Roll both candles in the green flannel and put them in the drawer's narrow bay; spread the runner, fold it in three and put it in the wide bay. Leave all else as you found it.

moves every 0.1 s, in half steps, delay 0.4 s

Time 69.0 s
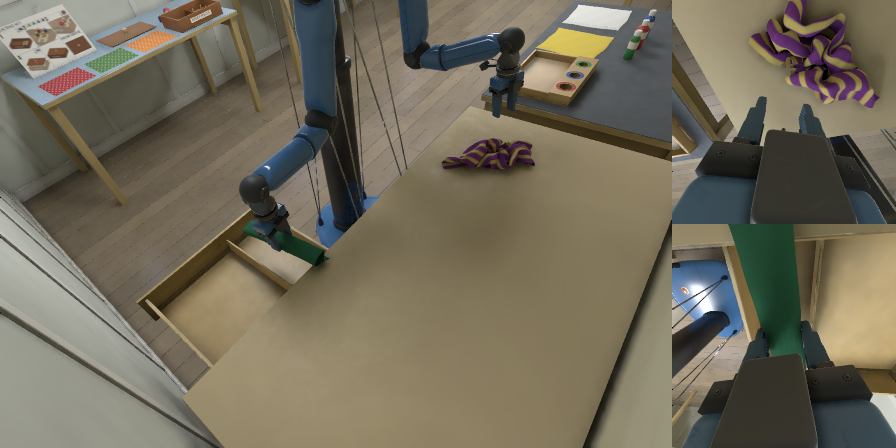C547 R426715434508599508444511418047e466655496 L615691535508599494410505457048e549656585

R493502505
hold
hold
hold
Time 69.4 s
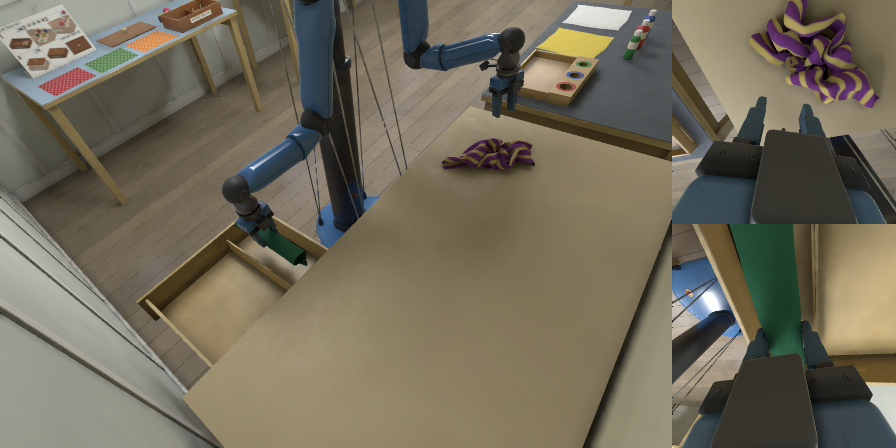C547 R416720442510599511437514424047e463655495 L615691535508599494410505457048e549656585

hold
hold
hold
hold
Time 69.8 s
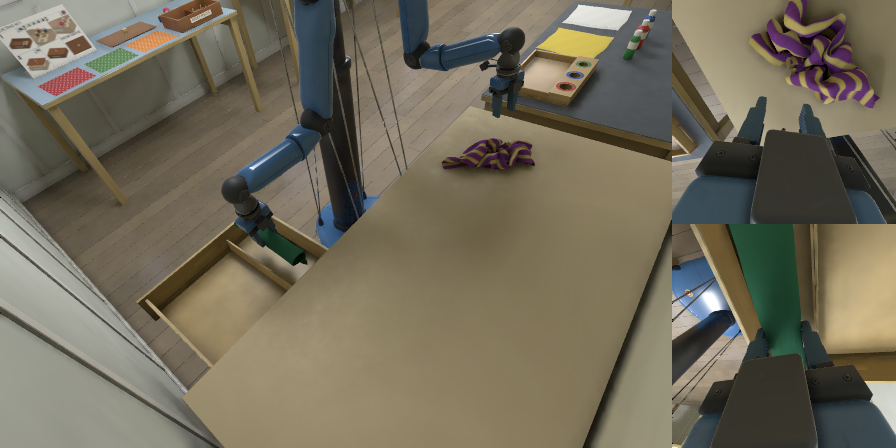C547 R416720442509599511436514424047e463655495 L615691535508599494410505457048e549656585

hold
R500502500
R500522500
R501546502
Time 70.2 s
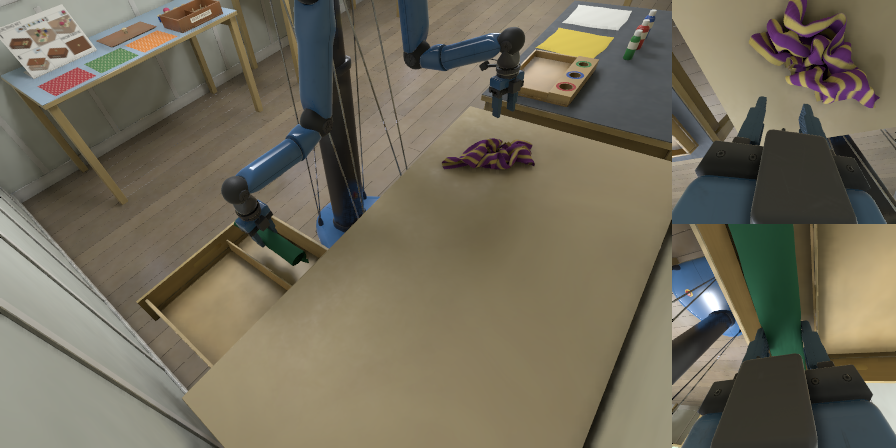C547 R416720442509599511436514424047e463655495 L615691535508599494410505457048e549656585

R503570501
R505586502
R507588506
R509580511
